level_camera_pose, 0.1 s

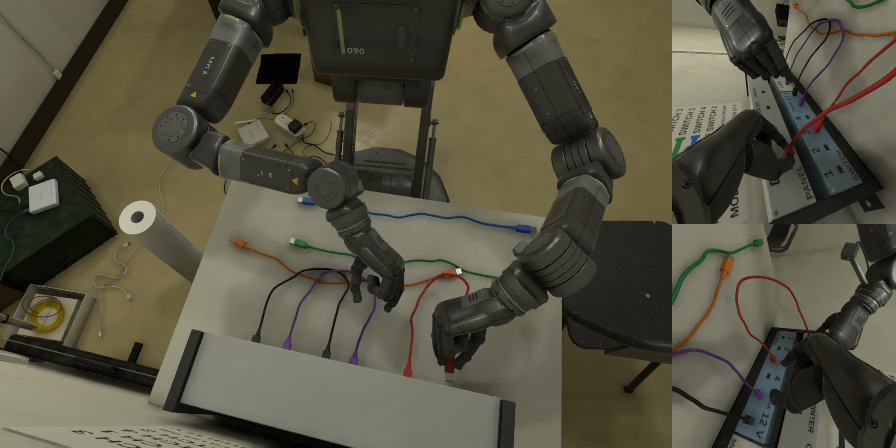R 1 733 199, -23 70 -68, 95 0 -32, 25, tips 15 19 124, 15 75 125, 6 43 74, -10 40 66, -22 40 59. L 117 702 93, -16 69 -70, 98 0 -22, 3, tips 15 -34 124, 16 -58 126, 7 -45 63, -10 -43 56, -22 -41 51. Camera 1653, -8 90 43, 100 9 0
R500683300477570432595500468025t500500500i500500500m500500500r500500500l500500500 L529675273484569430598500478003t500500500i500500500m500500500r500500500l500500500

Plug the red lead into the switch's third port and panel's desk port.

Ri499500500l501500499 L529675272481569430597503477000t502486496i502514495l501501500
